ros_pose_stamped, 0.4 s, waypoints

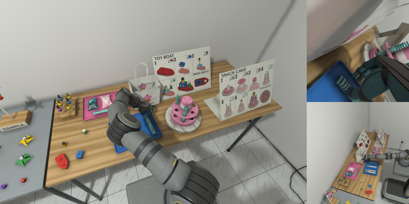R 550 -4 49, -17 -2 -99, 8 -100 0, 23, tips 13 22 104, 18 57 105, 3 58 105. Base. Camera 14 134 774, 63 -22 -75, -33 -94 0
pose: {position: {x: 0.5501, y: -0.0041, z: 0.0486}, orientation: {x: 0.996, y: 0.039, z: -0.086, w: 0.005}}
gripper: {position: 0.0232}
thumb: {thumb_x: 0.0127, thumb_y: 0.0216, thumb_z: 0.1041}
index: {index_x: 0.0179, index_y: 0.0573, index_z: 0.1054}
middle: {middle_x: 0.0034, middle_y: 0.0576, middle_z: 0.1050}
base: {forward: 0.0000, left: 0.0000, turn_left: 0.000}

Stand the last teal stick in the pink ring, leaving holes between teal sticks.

pose: {position: {x: 0.5438, y: -0.0046, z: 0.0311}, orientation: {x: 0.995, y: 0.035, z: -0.090, w: 0.003}}
gripper: {position: 0.0231}
thumb: {thumb_x: 0.0128, thumb_y: 0.0215, thumb_z: 0.1041}
index: {index_x: 0.0179, index_y: 0.0574, index_z: 0.1054}
base: {forward: 0.0000, left: 0.0001, turn_left: 0.000}
